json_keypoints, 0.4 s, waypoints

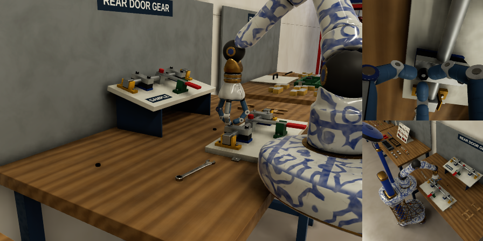R 421 -190 73, 0 0 -100, -94 33 0, 18, tips 0 -17 133, 15 9 133, -15 8 132. Base. Camera -4 796 376, 52 -81 -26, -84 -54 0
{"arm": {"points": [420.3, -190.7, 193.0, 438.9, -196.7, 73.1, 402.7, -184.0, 73.0], "thumb": [0.0, -17.3, 132.6], "index": [14.7, 8.5, 132.7], "middle": [-15.0, 8.4, 132.3]}, "base": [0.0, 0.0, 0.000]}

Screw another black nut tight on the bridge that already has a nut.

{"arm": {"points": [420.4, -190.6, 193.2, 434.5, -195.0, 73.3, 407.7, -185.7, 73.2], "thumb": [0.0, -12.3, 132.6], "index": [10.7, 5.5, 132.7], "middle": [-11.0, 6.4, 132.3]}}
